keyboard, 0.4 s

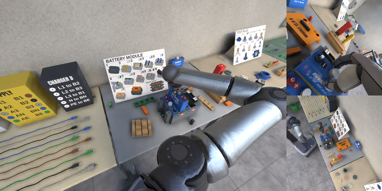R 194 458 420, 0 100 1, 92 -1 40, 30, tips 13 18 104, 20 60 105, 5 60 106, -8 36 47. Base. Head -48 49. Camera 644, 0 75 66, 100 0 0

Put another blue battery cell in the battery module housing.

> f17 x15
